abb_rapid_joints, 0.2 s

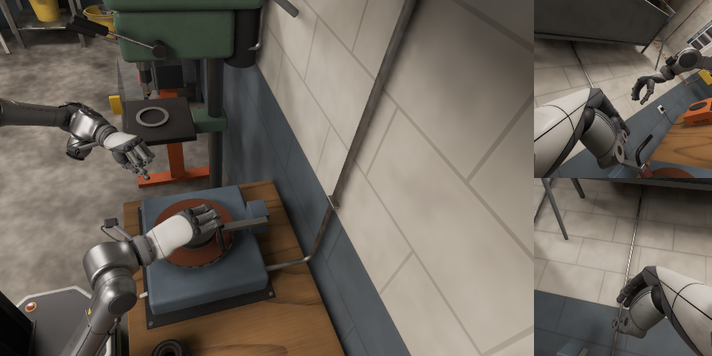R joints 29 42 4 116 -140 50 -143, 682 -222 315, 68 47 -57, 69 -12 72, 28, tips 15 29 135, 25 73 136, 6 73 135, -11 73 131. L joints 39 41 -45 137 10 -45 53, 557 -13 270, 46 -60 -65, -48 45 -75, 0, tips 23 -48 86, 19 -52 134, 6 -47 80, -11 -43 71. Torso joints 839. Camera 612 -715 998, 27 63 -73, 95 -29 10
T_ROB_R: MoveAbsJ [28.7,42.3,4.2,116.4,-139.6,50.0,-143.4], vmax, fine, tool0;
T_ROB_R: g_MoveTo 27.8;
T_ROB_R: Set_thumb [14.9,28.8,134.5];
T_ROB_R: Set_index [24.8,72.5,135.8];
T_ROB_R: Set_middle [6.4,73.1,135.2];
T_ROB_R: Set_ring [-11.2,73.2,131.4];
T_ROB_L: MoveAbsJ [38.6,40.7,-45.1,136.5,9.6,-45.4,53.3], vmax, fine, tool0;
T_ROB_L: g_MoveTo 0.0;
T_ROB_L: Set_thumb [22.6,-48.0,86.5];
T_ROB_L: Set_index [18.6,-51.6,134.5];
T_ROB_L: Set_middle [6.4,-46.9,80.2];
T_ROB_L: Set_ring [-10.8,-43.4,71.3];
Set_torso [839.2];

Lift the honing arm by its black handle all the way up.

T_ROB_R: MoveAbsJ [31.1,40.7,-0.3,116.9,-146.9,51.0,-144.8], vmax, fine, tool0;
T_ROB_R: g_MoveTo 27.5;
T_ROB_R: Set_thumb [15.2,28.4,134.3];
T_ROB_R: Set_index [24.8,72.6,136.0];
T_ROB_R: Set_middle [6.4,73.2,135.2];
T_ROB_L: MoveAbsJ [37.5,40.5,-47.1,134.3,7.3,-40.7,49.2], vmax, fine, tool0;
T_ROB_L: Set_thumb [22.7,-47.9,87.0];
T_ROB_L: Set_index [18.4,-51.3,134.7];
T_ROB_L: Set_middle [6.2,-46.6,80.2];
T_ROB_L: Set_ring [-10.9,-43.2,72.1];
